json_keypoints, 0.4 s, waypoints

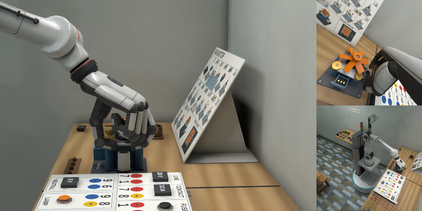R 554 64 68, 1 -1 -100, 100 0 1, 14, tips 23 41 155, 25 91 157, 9 61 98, -14 57 85, -31 57 77. Base. Camera 673 -1045 390, -4 98 -19, 100 4 0
{"arm": {"points": [553.3, 65.1, 188.4, 537.3, 63.9, 68.3, 571.5, 64.0, 68.6], "thumb": [23.4, 41.0, 154.6], "index": [24.7, 91.3, 157.0], "middle": [9.4, 61.5, 97.7], "ring": [-14.0, 57.3, 84.5], "little": [-30.7, 56.6, 77.1]}, "base": [0.0, 0.0, 0.000]}

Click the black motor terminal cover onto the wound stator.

{"arm": {"points": [540.1, 97.9, 255.3, 518.6, 92.3, 135.1, 564.4, 101.2, 135.6], "thumb": [23.4, 32.9, 154.6], "index": [23.7, 99.9, 156.8], "middle": [8.4, 61.5, 104.7], "ring": [-13.9, 57.0, 92.3], "little": [-30.0, 56.5, 81.4]}, "base": [0.1, 0.1, 0.000]}
